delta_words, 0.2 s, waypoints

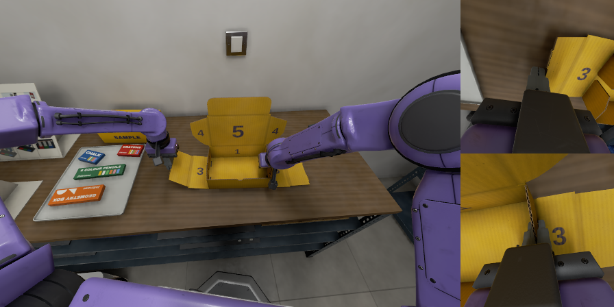R 149 556 422, 0 87 49, 100 -2 4, 6. L -230 526 394, 0 100 0, 100 0 4, 1. Base. Head 7 49. Camera 580, 0 76 65, 100 0 0

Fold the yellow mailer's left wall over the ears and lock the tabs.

R left 1 down 1 tipnear 1 close 6 L right 39 up 48 away 1 tipaway 1 tipright 5 open 23 B500500501 E502500
